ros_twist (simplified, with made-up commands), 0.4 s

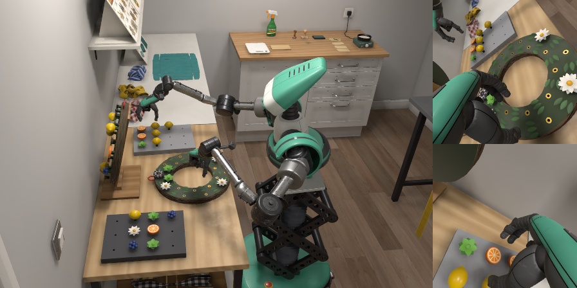R 705 -294 177, 0 0 -100, 100 -7 0, 62, tips 15 8 124, 24 85 126, 6 85 126, -10 40 66, -21 39 59. L 438 124 166, 8 2 -100, -29 96 -1, 51, tips 15 -14 124, 24 -79 125, 6 -79 125, -10 -40 66, -22 -39 60. Base. Camera 458 1575 1271, -5 -83 -56, -100 4 2

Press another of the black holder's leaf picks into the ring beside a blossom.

right_twist: {linear: {x: 0.000, y: 0.000, z: 0.000}, angular: {x: 0.00, y: 0.00, z: 0.00}}
right_gripper: {position: 0.062}
right_thumb: {thumb_x: 0.000, thumb_y: 0.000, thumb_z: 0.000}
right_index: {index_x: 0.000, index_y: 0.000, index_z: 0.000}
right_middle: {middle_x: 0.000, middle_y: 0.000, middle_z: 0.000}
right_ring: {ring_x: 0.000, ring_y: 0.000, ring_z: 0.000}
right_little: {little_x: 0.000, little_y: 0.000, little_z: 0.000}
left_twist: {linear: {x: 0.000, y: 0.000, z: 0.000}, angular: {x: 0.00, y: 0.00, z: 0.00}}
left_gripper: {position: 0.051}
left_thumb: {thumb_x: 0.000, thumb_y: 0.000, thumb_z: 0.000}
left_index: {index_x: 0.000, index_y: 0.000, index_z: 0.000}
left_middle: {middle_x: 0.000, middle_y: 0.000, middle_z: 0.000}
left_ring: {ring_x: 0.000, ring_y: 0.000, ring_z: 0.000}
left_little: {little_x: 0.000, little_y: 0.000, little_z: 0.000}
cmd_vel: {linear: {x: 0.044, y: -0.078}, angular: {z: 0.226}}
